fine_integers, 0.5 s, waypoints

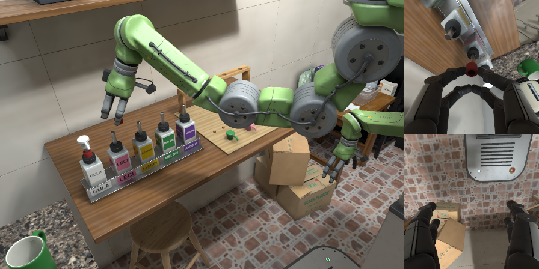R 251 -187 713, 0 0 -100, 0 100 0, 126, tips 18 -74 147, 18 74 147, -18 74 147, -18 -74 147. L 506 624 1147, 21 35 -91, -86 51 0, 16, tips 18 16 146, 18 -16 146, -18 -6 142, -18 6 142. Base. Camera -244 773 1584, 70 -41 -58, -53 -85 -3
25149,-18669,71282,-9,-31390,5,12610,1842,-7385,14667,1842,7367,14673,-1842,7366,14673,-1842,-7366,14673,50612,62409,114686,-13697,23974,2873,1584,1844,1560,14605,1842,-1624,14576,-1842,-555,14233,-1842,583,14226,0,0,0

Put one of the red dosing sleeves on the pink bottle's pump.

25167,-18702,71290,-1,-31408,5,12610,1842,-7381,14669,1842,7362,14675,-1842,7362,14675,-1842,-7362,14675,51275,64585,112641,-13860,23727,2986,123,1847,48,13997,1842,453,13701,-1842,440,13764,-1842,-374,13763,5,1,-2
